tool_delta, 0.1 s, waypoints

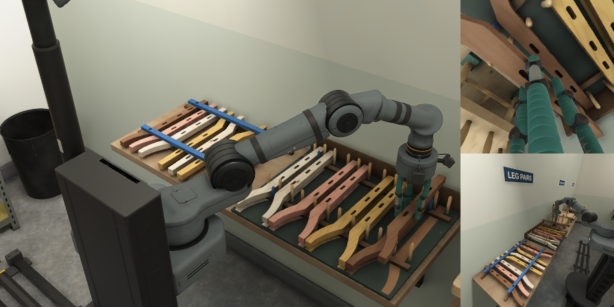R 443 1036 1172, -1 100 0, -74 -1 67, 44. Base. Camera 1159, -3 57 82, 100 5 0

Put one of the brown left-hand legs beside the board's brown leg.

R500501499501500500488 B500476500
